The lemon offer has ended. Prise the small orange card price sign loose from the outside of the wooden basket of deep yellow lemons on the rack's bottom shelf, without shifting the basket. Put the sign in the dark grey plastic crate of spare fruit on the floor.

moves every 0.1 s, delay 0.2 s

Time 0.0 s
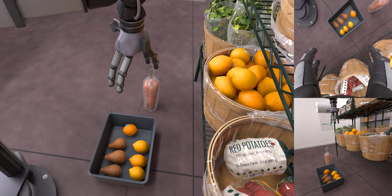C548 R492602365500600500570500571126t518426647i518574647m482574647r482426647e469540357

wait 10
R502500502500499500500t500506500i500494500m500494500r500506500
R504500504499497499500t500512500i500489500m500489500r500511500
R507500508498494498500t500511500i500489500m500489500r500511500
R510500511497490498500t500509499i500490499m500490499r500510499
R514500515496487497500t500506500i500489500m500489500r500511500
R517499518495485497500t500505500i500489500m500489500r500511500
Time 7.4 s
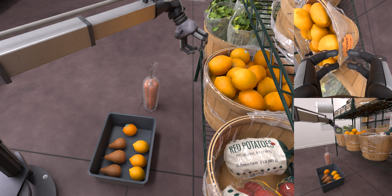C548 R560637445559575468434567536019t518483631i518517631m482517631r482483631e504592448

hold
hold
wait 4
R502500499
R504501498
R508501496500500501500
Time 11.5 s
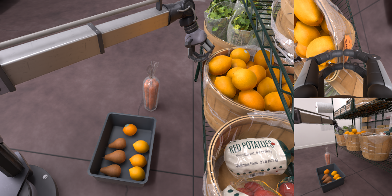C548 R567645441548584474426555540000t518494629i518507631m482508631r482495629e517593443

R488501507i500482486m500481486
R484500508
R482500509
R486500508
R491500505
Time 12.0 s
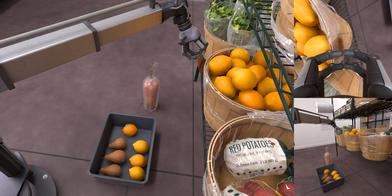C548 R559644446549583474427555539000t518494628i518507631m482508631r482495629e510593446

R496500503
hold
R500500500
hold
R499500499
R496500499501499501500
R490501498501498501500
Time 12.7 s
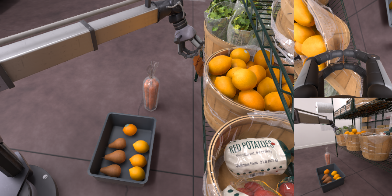C548 R557644447548583474427555539000t518494628i518507631m482508631r482495629e507593447

R480502496501496502500
R470503494502494502500
R460503489503492503500
R453504486503490504500
R449505484503489504500
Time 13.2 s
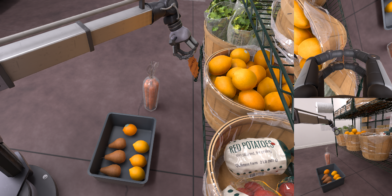C548 R547645445548585479423552535000t518494628i518507631m482508631r482495629e496593440

R448505482503489503500
R449505480504489503500m500480485r500515490
R449504478504489503500
R450503476504489503500
R451502475505489503500
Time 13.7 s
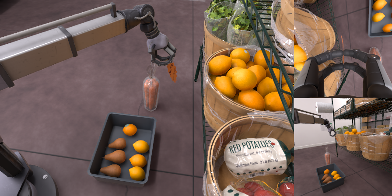C548 R519648435545589494414545522000t518494628i518507631m482508631r482495629e470593421

R452501474505489503500
R451501472505490502500
R453500470505491501500
R453500468505491501500
R456498468505491501500
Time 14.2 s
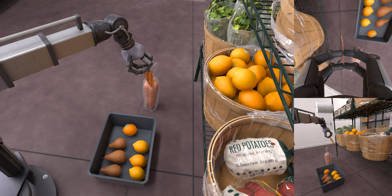C548 R493649422541590510409541508000t518494628i518507631m482508631r482495629e446593397

R460498468505492500500
R466498471504493500500
R473498477503495500500
R482498484502497500500
R489499490502498500500
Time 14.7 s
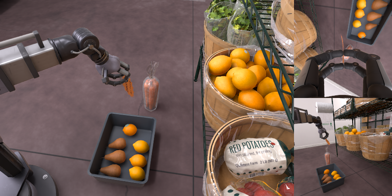C548 R472648406539589524408540498000t518494628i518507631m482508631r482495629e427593375

R496500496
R499500499500500500500
R500500500
hold
hold
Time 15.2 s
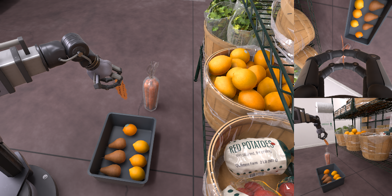C548 R468647402538588527409541497000t518494628i518507631m482508631r482495629e424593371

R500502500
R500506500e499506500
R500510500e499510500
R500513500e499514500
R500517500e499517500
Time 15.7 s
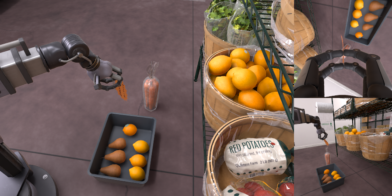C548 R468649402538588527409541497000t518494628i518507631m482508631r482495629e424595371

R500521500e500520500
R500524500e501522501
R500526500e502522502
R500529500t500508495m500480484r500515491e503522502
R500528500e502522502
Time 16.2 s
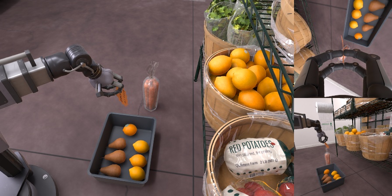C548 R468661402538589526408540497000t518494628i518507631m482508631r482495629e424606371

R500528500e501522501
R500526500e500522500
R500527500e500522501
R500527500e500522501
R500527500e500522501
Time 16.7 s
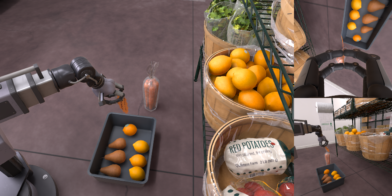C548 R468673402537589526408539496000t518494628i518507631m482508631r482495629e425618372

R500527500e500522500
R500528500e500522501
R500528500e500523501
R500526500e499522500
R500526500e500522500
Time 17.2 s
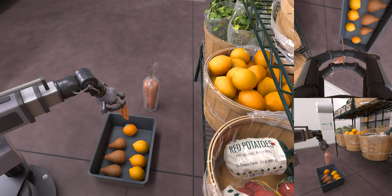C548 R468686402537589526408539496000t518494628i518507631m482508631r482495629e425631372

R500527500e500523500
R500527500501500498500e500522501
R500527500e500522501
R500526500e500522500
R500527500e501522501
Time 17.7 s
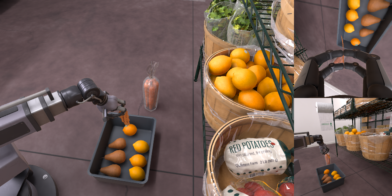C548 R468698402537589526408540496000t518494628i518507631m482508631r482495629e424643372

R500527500e501522501
R500527500e501522501
R500528500e501523500
R500527500e501522500
R500528500i500481485m500480483e501522500
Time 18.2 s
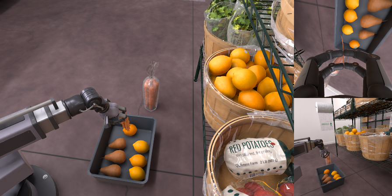C548 R468711402537589526408540496000t518494628i518507631m482508631r482495629e424656372

R500526500e501522500
R500526500e501522500
R500526500e500522500
R500525500e500523500
R500521500e498522499
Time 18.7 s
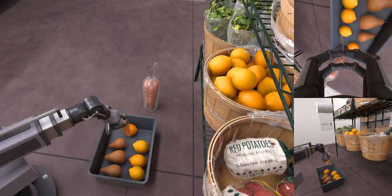C548 R468723402538589526408540496000t518494628i518507631m482508631r482494629e424668372

R500517500e498518499
R500511500e500511500
R500505500e500505500
hold
hold
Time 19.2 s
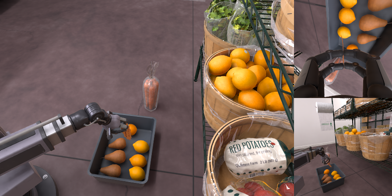C548 R468731402539588527409541497000t518494628i518507631m482508631r482494629e424676371

R501501502499500501500
R501503504498501503500
R502506506497502505500
R503507508496504508500
R505509511494505510500
R506509513492506511500
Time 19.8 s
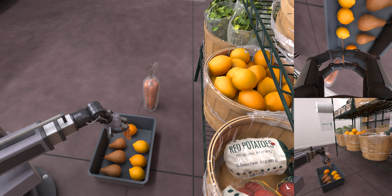C548 R468732404534591523407536497000t518494628i518507631m482508631r482494629e428676376

R506509513491507512500
R505507512491508512500
R504505510492507510500
R504503508494506507500
R503502505496504505500
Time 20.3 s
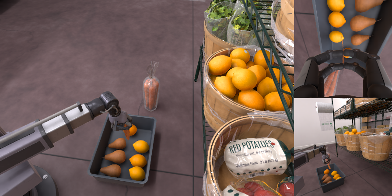C548 R471737410517598506402517506000t518494628i518507631m482508631r482494629e441676392

R501501503497502503500
Rt500507496m500479482r500514492
hold
hold
R500502500
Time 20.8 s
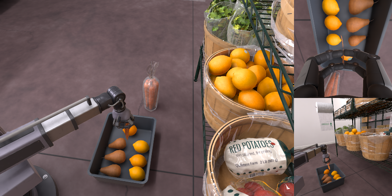C548 R471737411511599499401511510000t518494629i518507631m482508631r482494629e445676397

R501507500e501507500
R501513500e501513500
R500520500e501518500
R499526500e501522500
R500529500e502523500
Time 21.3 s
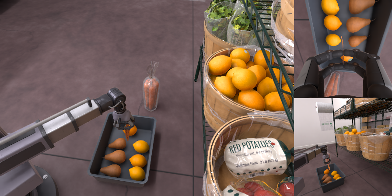C548 R471742411511599499401511510000t518494629i518507631m482508631r482494629e445681397

R500529500e502522500
R500529500e501522500
R500529500e501523500
R500528500e501522500
R500529500e501522500
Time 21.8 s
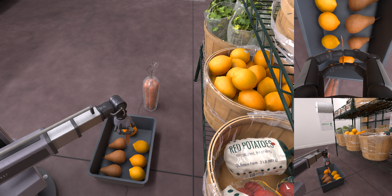C548 R471755411510599499401510510000t518494629i518507631m482508631r482494629e445694397

R500528500e501522500
R500529500e501523500
R500527500e500522500
R500523500e499522500
R500515500e499516500
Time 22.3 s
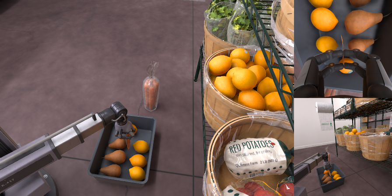C548 R471768411510599499401510510000t518494629i518507631m482508631r482494629e445706397

hold
hold
hold
hold
Ri500485489m500483486r500513493
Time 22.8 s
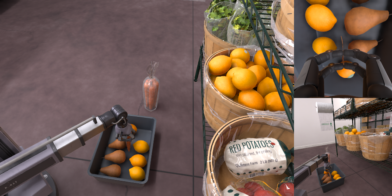C548 R471771411511599499401511510000t518494629i518507630m482508631r482494629e445710397

Rt500500503i500488494m500487492r500506501
Rt500471516i500518514m500516513r500476517
Rt500437514i500565514m500559516r500440517
R500501500t500418498i500592498m500587501r500416501
Rt500439486i500568490m500576486r500432488
Rt500465483i500536484m500539484r500458482
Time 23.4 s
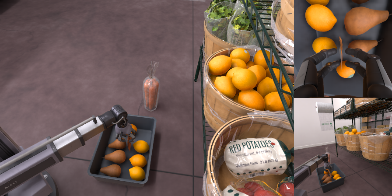C548 R471771411511599499401511510078t518450646i518543648m482541648r482457649e445710397

Ri500516489m500518488r500480487
Rt500494495r500490493
hold
hold
hold
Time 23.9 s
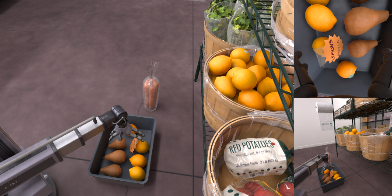C548 R471771411511599499401511510126t518400627i518601630m482601629r482398629e445710397

hold
hold
hold
R500498500
R500493500e501492500
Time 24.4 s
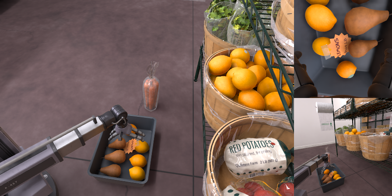C548 R471771411511599499401511510126t518400627i518602629m482601629r482397629e445710397

R500485500e501485500
R500478500e500480500
R500473500e500477500
R500470500e499477500
R500471500e499478500
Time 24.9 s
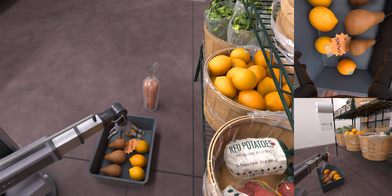C548 R471765411511599499401511510126t518400627i518602629m482601629r482397629e445702397

R500472500e500477500
R500472501e501478500
R500472500e500478500
R500471500e500477500
R500471500e500477500
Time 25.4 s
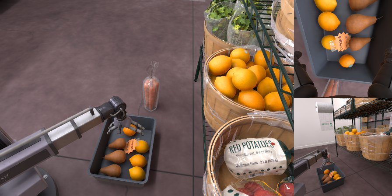C548 R471752411511599499401511510126t518400627i518602629m482601629r482397629e445690397

R500473500e501478500
R500476500e502478500
R500483500e502483500
hold
hold
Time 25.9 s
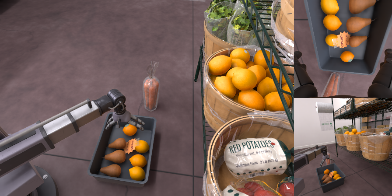C548 R471740411511599499401511510126t518400627i518602629m482601629r482397629e445678397

hold
hold
hold
hold
hold
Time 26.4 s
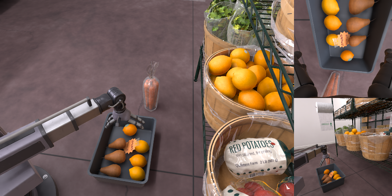C548 R471739411511599499401511510126t518400627i518602629m482601629r482397629e445678397

hold
hold
hold
hold
hold
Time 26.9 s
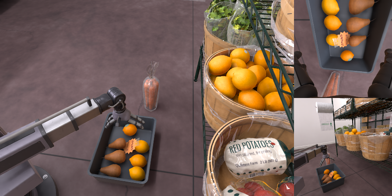C548 R471739411511599499401511510126t518400627i518602629m482601629r482397629e445678397

done
